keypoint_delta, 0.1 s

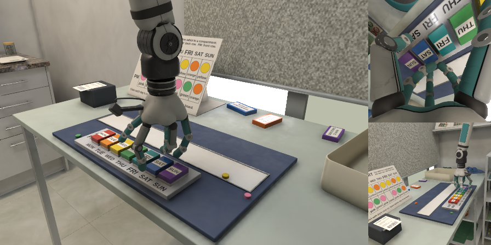R -47 317 553, 0 100 2, 68 -1 74, 63, tips 0 -65 147, 112 -37 130, 16 22 147, -15 22 147, 7 3 133. Base. Camera 383, 0 40 92, 100 1 0

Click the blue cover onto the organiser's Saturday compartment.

R503458503503499504497500497i500500499m500500500r500500500l500500500 B500500500
